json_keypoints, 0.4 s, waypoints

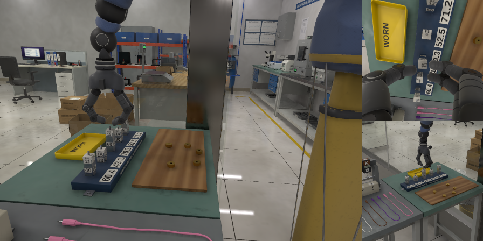R -108 -985 128, 0 0 -100, 12 99 0, 25, tips 0 -25 159, 15 23 160, -15 23 161. Base. Camera 629 -837 373, -94 12 -31, 12 99 3
{"arm": {"points": [-107.7, -984.2, 247.6, -110.2, -1006.9, 127.7, -104.9, -962.5, 127.5], "thumb": [0.0, -24.6, 159.0], "index": [15.2, 22.6, 160.4], "middle": [-15.2, 22.5, 160.5]}, "base": [0.0, 0.0, 0.000]}

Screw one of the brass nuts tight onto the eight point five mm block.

{"arm": {"points": [-107.2, -983.7, 260.0, -109.6, -1006.2, 140.1, -104.3, -961.6, 140.0], "thumb": [0.0, -25.1, 159.0], "index": [15.2, 22.4, 160.3], "middle": [-15.2, 22.3, 160.5]}, "base": [0.0, 0.1, 0.000]}
